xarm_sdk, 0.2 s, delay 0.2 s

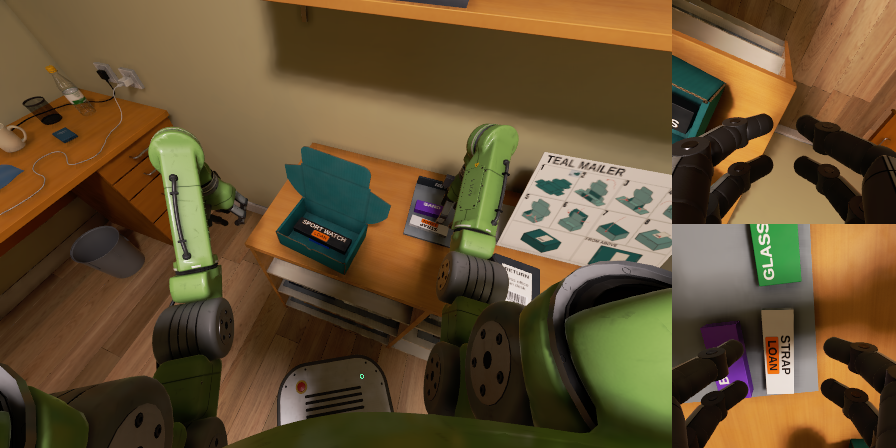R 496 -410 874, 0 0 -100, -83 56 0, 60, tips 18 -38 146, 18 38 146, -18 38 146, -18 -38 147. L 533 210 934, 17 -2 -98, 11 99 0, 17, tips 18 16 147, 18 -16 146, -18 -16 147, -18 16 146. Base. Camera 104 -11 1469, 56 -8 -83, -15 -99 0
right.set_servo_cartesian([495.9, -409.6, 874.5, -179.8, 0.0, -123.8])
right.set_gripper_position(405)
right.move_thumb(18.3, -38.0, 146.2)
right.move_index(18.4, 38.1, 146.1)
right.move_middle(-18.4, 37.8, 146.3)
right.move_ring(-18.4, -38.0, 146.5)
left.set_servo_cartesian([533.0, 209.6, 933.7, 179.9, 10.1, 173.5])
left.set_gripper_position(112)
left.move_thumb(18.2, 16.4, 146.7)
left.move_index(18.4, -16.2, 146.3)
left.move_middle(-18.4, -16.2, 146.5)
left.move_ring(-18.4, 16.4, 146.2)
base.move(0.0, 0.0, 0.0)

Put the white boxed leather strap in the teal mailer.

right.set_servo_cartesian([492.6, -407.2, 814.6, -179.9, 0.0, -123.8])
right.set_gripper_position(484)
right.move_thumb(18.3, -43.9, 146.2)
right.move_index(18.4, 44.1, 146.1)
right.move_middle(-18.4, 43.7, 146.3)
right.move_ring(-18.4, -43.9, 146.5)
left.set_gripper_position(115)
left.move_index(18.4, -16.6, 146.4)
left.move_middle(-18.4, -17.0, 146.2)
left.move_ring(-18.4, 16.7, 146.3)
base.move(0.1, 0.1, 0.0)
